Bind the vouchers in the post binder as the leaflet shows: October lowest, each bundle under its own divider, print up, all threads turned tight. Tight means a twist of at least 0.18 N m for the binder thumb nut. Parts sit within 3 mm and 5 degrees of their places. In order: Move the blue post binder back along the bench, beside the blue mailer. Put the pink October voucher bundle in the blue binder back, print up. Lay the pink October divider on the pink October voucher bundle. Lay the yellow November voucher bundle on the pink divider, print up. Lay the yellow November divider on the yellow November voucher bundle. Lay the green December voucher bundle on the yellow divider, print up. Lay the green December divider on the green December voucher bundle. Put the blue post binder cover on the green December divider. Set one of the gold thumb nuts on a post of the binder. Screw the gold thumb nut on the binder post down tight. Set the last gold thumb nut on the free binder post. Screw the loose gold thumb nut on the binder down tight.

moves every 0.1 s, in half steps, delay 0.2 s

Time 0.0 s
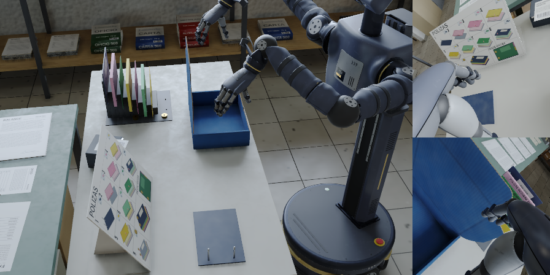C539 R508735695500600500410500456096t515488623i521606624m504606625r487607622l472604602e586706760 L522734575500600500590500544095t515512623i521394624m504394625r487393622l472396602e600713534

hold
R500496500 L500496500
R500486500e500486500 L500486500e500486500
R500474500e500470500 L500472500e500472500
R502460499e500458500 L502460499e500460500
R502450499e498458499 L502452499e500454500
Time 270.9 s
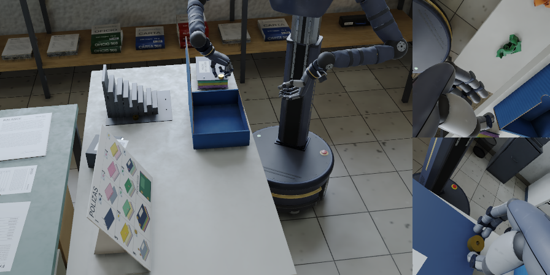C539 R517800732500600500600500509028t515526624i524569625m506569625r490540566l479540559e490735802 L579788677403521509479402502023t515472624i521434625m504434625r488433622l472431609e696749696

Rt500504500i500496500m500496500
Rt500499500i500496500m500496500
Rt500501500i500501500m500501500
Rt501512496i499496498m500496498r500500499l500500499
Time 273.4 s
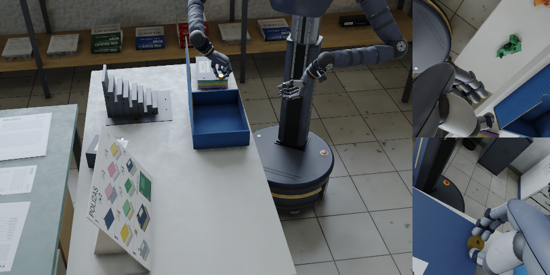C539 R516800732500600500600500496017t514531624i524562624m507563624r490542556l478542551e490733805 L579788677403521509479402502023t515472624i521434625m504434625r488433622l472431609e696749696

R501500498501530502500
R501500498501530502500e512496526
R501500498498530501500t507529489i497488496r500501500
R501502498498530501500
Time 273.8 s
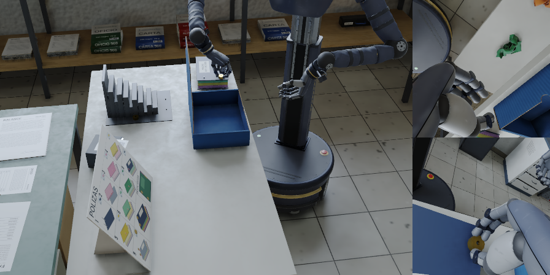C539 R517800733500600501596501473017t513531623i524562624m507563625r490542556l478542551e492731812 L579788677403521509479402502023t515472624i521434625m504434625r488433622l472431609e696749696

R501502498500530500500
R499500498500530500500
R499500498500530500500
R499500498500530500500t508530488
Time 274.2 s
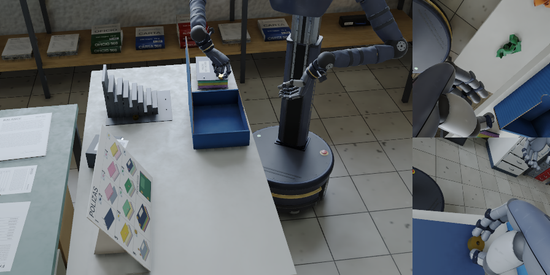C539 R517800733500600500589500455017t513531624i524562624m507563624r490542556l478542551e493730816 L579788677403521509479402502023t515472624i521434625m504434625r488433622l472431609e696749696

R501502498500530500500
R501502498500530500500
R499500498500530500500
R499500498501530502500
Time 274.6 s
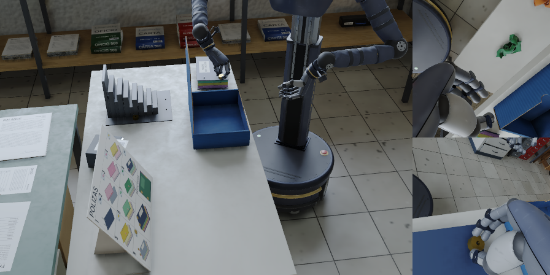C539 R517800733500600500578500437017t513531624i524562625m507563625r490542556l478542551e496729820 L579788677403521509479402502023t515472624i521434625m504434625r488433622l472431609e696749696

R501502498499530502500
R499502498498530501500
R499500498500528500500t509530488
R499500498500518500500
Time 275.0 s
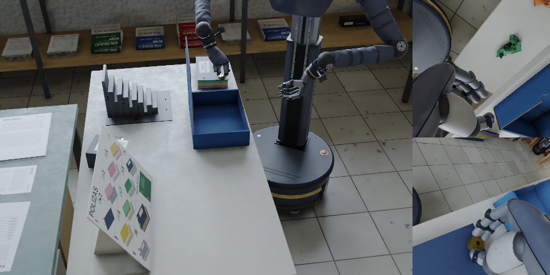C539 R517800733500600500563501422017t513531624i524562625m507563625r490542556l478542551e499729825 L579788677403521509479402502023t515472624i521434625m504434625r488433622l472431609e696749696

hold
hold
R499502498500510500500
R500502500500518500500t510530488
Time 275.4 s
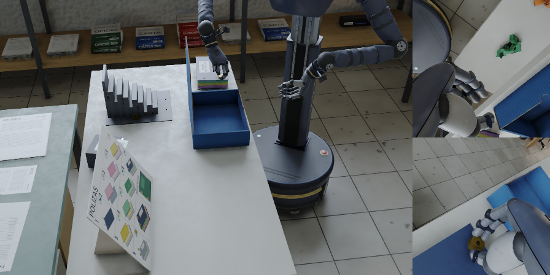C539 R517800733500600500552500415017t513531624i524562625m507563625r490542556l478542551e503729827 L579788677403521509479402502023t515472624i521434625m504434625r488433622l472431609e696749696

R500500500500522500500
R500502500501522502500
R500502500501522502500
R500502500500522500500
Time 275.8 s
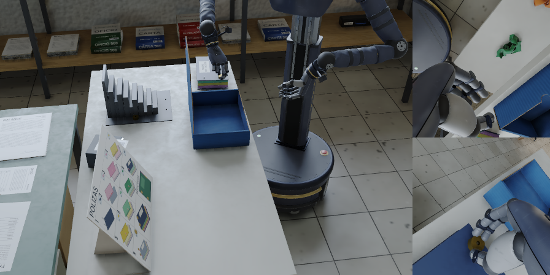C539 R517800733500600500543500410017t513531624i524562625m507563625r490542556l478542551e506731829 L579788677403521509479402502023t515472624i521434625m504434625r488433622l472431609e696749696

R499502498500522500500t511530487
R499502498500522500500
R500502500500522500500
R500502500500520500500
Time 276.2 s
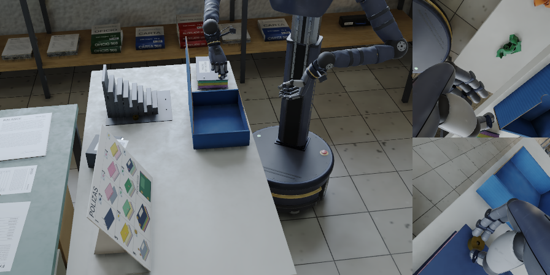C539 R517800733500600500529500404017t513531624i524562625m507563625r490542556l478542551e513734832 L579788677403521509479402502023t515472624i521434625m504434625r488433622l472431609e696749696

R499502498502512499500
hold
R500502500500502500500
hold
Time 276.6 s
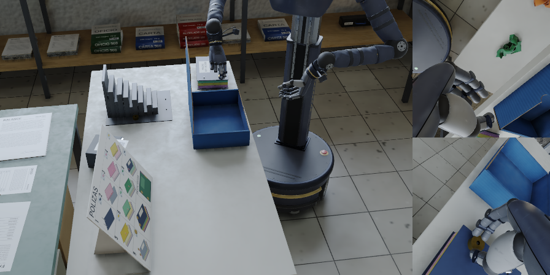C539 R517800733500600500517500401017t514531624i524562625m507563625r490542556l478542551e519737833 L579788677403521509479402502023t515472624i521434625m504434625r488433622l472431609e696749696

Rt512530487m498485493
R500500500500502500500
R500502500500510500500
R500502500500518500500
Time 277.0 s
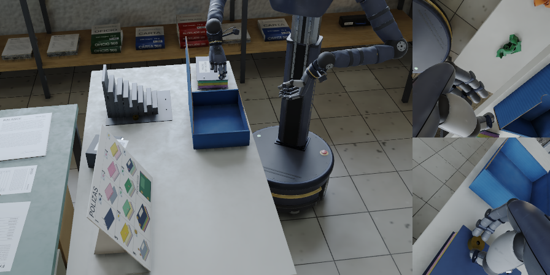C539 R517800733500600500516500401017t514531624i524562625m506563625r490542556l478542551e520737833 L579788677403521509479402502023t515472624i521434625m504434625r488433622l472431609e696749696

R500500500500522500500i498487495m501487494
R500500500501522502500
R500500500501522502500
R502502499500522500500
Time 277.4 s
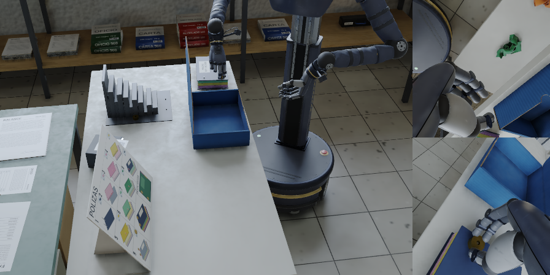C539 R517800733500600500505500400017t516531624i524562625m505563624r490542556l478542551e527741834 L579788677403521509479402502023t515472624i521434625m504434625r488433622l472431609e696749696

R502502499500522500500
R502500499500522500500
R500500500500522500500
R500502500500522500500
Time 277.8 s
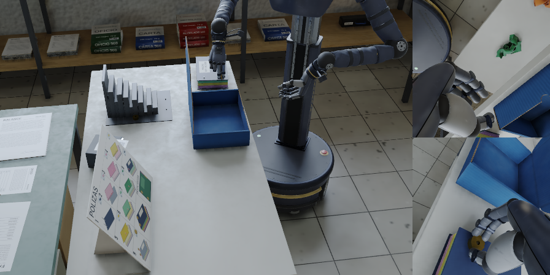C539 R517800733500600500491500400017t516531624i525562624m506563624r490542556l478542551e534744834 L579788677403521509479402502023t515472624i521434625m504434625r488433622l472431609e696749696

hold
R498500501502506499500t504527489i497488496m499484493
Rt496520491m499483492
Rt492510496i498491497m500490496
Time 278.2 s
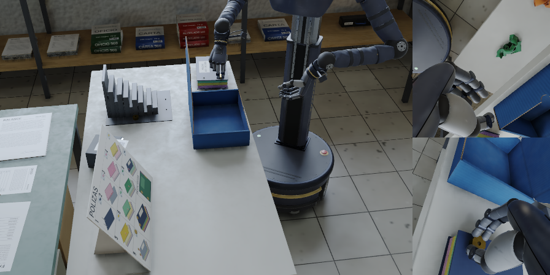C539 R517800732500600500478500402010t525537622i524560624m506564624r490542556l478542551e543747833 L579788677403521509479402502023t515472624i521434625m504434625r488433622l472431609e696749696

Rt493508497i499490497m500496500
R502494501t494509496i499489496
R502486501t495509496m500496499
R502480501
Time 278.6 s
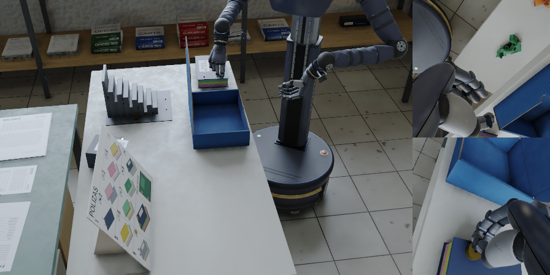C539 R516800732500600500477500403000t524551618i522558624m506552620r490542556l478542551e543747832 L579788677403521509479402502023t515472624i521434625m504434625r488433622l472431609e696749696

R501478502i499489496e502500501
R500480500t494502500i499494498m500504501r500500501l500500501
R500482500t493486504i500504500m500514504r500497503l500499503
R500490500t492474506i501511501m500520505r500497507l500499505
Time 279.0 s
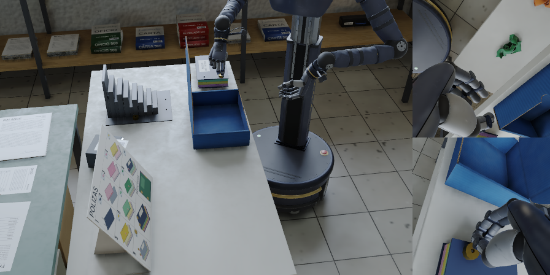C539 R517796733500600501478501403000t523551618i523558624m506548620r490542556l478542551e543747833 L579788677403521509479402502023t515472624i521434625m504434625r488433622l472431609e696749696

Rt494475505i501512501m500517504r500499508l500499504
Rr500500506
Rl500500502
hold
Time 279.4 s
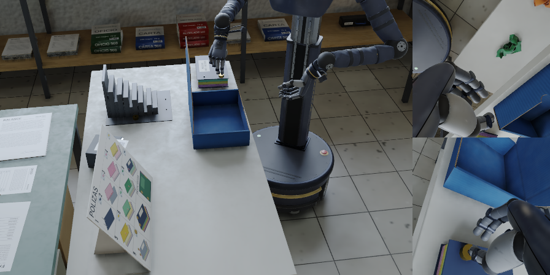C539 R517794733500600501478501403023t516529624i523567625m506567625r490540563l478540556e543747833 L579788677403521509479402502023t515472624i521434625m504434625r488433622l472431609e696749696

Rr500500501
Rl501500501
R500510508
R500520519
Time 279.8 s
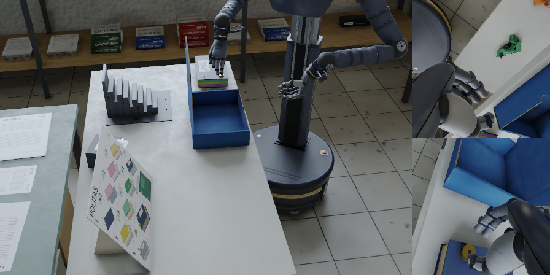C539 R517794733500600501478501403033t515523624i523571625m506570625r490540566l478540558e543747833 L579788677403521509479402502023t515472624i521434625m504434625r488433622l472431609e696749696

R501526516l500499501
R500526506
R501518502
R500508500
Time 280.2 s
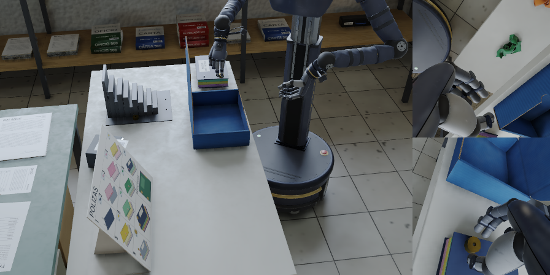C539 R517798735500600501478501403033t515523624i523571625m506570625r490540566l479540559e544745835 L579788677403521509479402502023t515472624i521434625m504434625r488433622l472431609e696749696

hold
hold
R502498499498498501500
R502498499498490501500
R500500500498458501500
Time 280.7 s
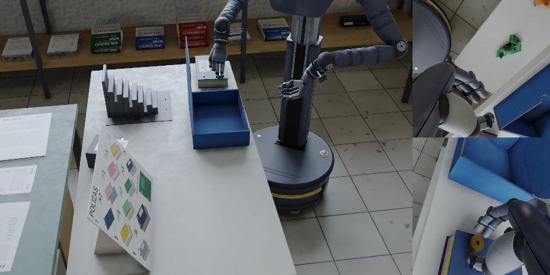C539 R517800735500600501478501403033t515523624i523571625m506570625r490540566l478539559e544745835 L579788677403521509479402502023t515472624i521434625m504434625r488433622l472431609e696749696

R498500501500424500500
R496500501500406500500e302410483
R496500499500402500500
R498500499499404498500e354428432
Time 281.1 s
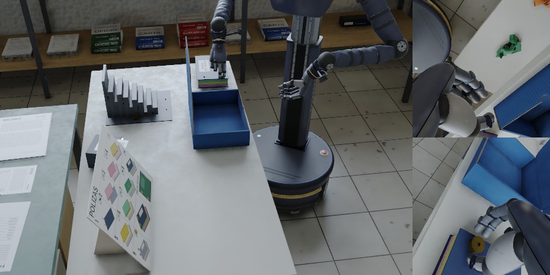C539 R518800735499600500507500400033t515523624i523571625m506570625r490540566l478539559e525737837 L579788677403521509479402502023t515472624i521434625m504434625r488433622l472431609e696749696

R500498500499404498500
R502498499499402498500e438496427
R498498501500408500500
R498498501499442498500
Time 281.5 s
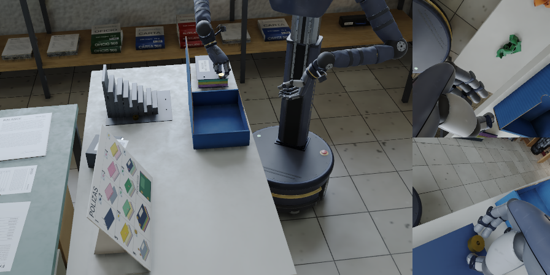C539 R517800735500600500571500429033t515523624i523571625m506570625r490540566l478539559e494723824 L579788677403521509479402502023t515472624i521434625m504434625r488433622l472431609e696749696

R500498500501478498500
hold
hold
R499500498
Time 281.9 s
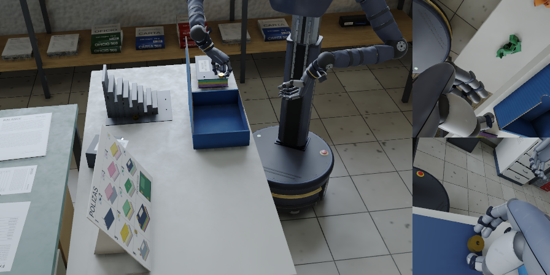C539 R517800735500600499594500466033t515523624i523571625m506570625r490540566l478539559e490725815 L579788677403521509479402502023t515472624i521434625m504434625r488433622l472431609e696749696

R497502497t500504500i500496500m500496500
Rt500505500m500495500
Rt500505500i500495500m500495500
Rt500504500i500495500m500495500
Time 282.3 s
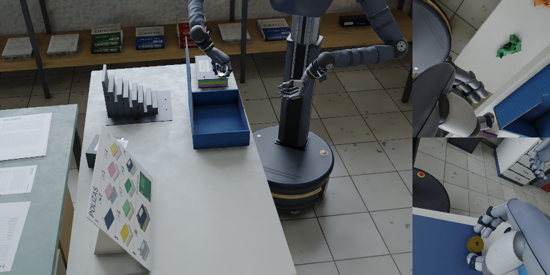C539 R517800735500600500594500466029t515525624i523569625m506568625r490540566l478539559e490726814 L579788677403521509479402502023t515472624i521434625m504434625r488433622l472431609e696749696

Rt500504500i500495500m500495500
Rt500499500i500495500m500495500
Rt500506498i500497499m500498498
Rt502518494i499493497m500493496r500500497l501500498
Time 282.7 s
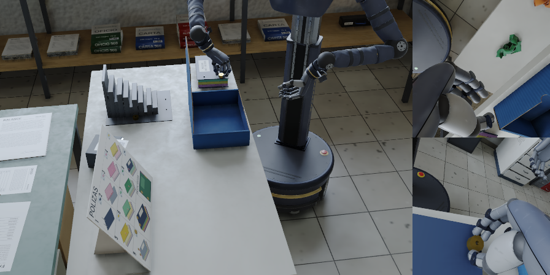C539 R517800735500600500594500466021t515527625i524564626m506563626r490540566l478539559e490726814 L579788677403521509479402502023t515472624i521434625m504434625r488433622l472431609e696749696

Rt503529489i498488495m500488494
Rt503530488i498486495m500487494r500500497l501500497
Ri498485495m499486494r500500497
R502500499m499486494r500500497l500500498
R502500499501502502500r500500497l500500498
Rr500500497l500501498
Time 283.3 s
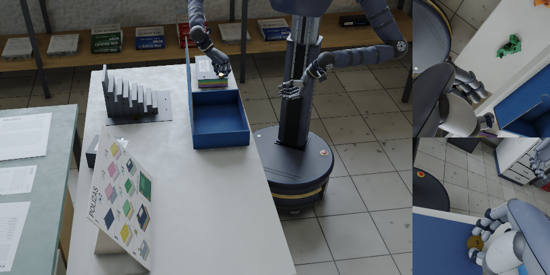C539 R517800735500600500594500466017t516531624i524563625m506562625r490540563l479539556e490726814 L579788677403521509479402502023t515472624i521434625m504434625r488433622l472431609e696749696

R500500500500502500500
Rr500501497l500501498
R500500500500502500500
hold
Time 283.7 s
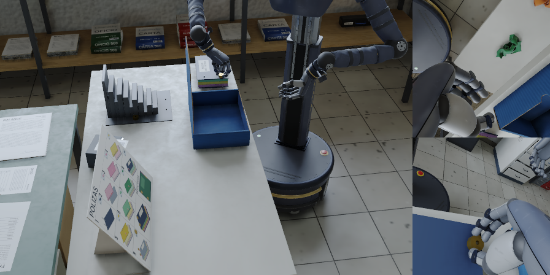C539 R517800735500600500594500465017t516531624i524563625m506562625r490540559l479540554e490726814 L579788677403521509479402502023t515472624i521434625m504434625r488433622l472431609e696749696

R502502499500502500500r500501499l500501499
R502502499500502500500
R500500500500502500500
R500500500500502500500r499501499l500500499
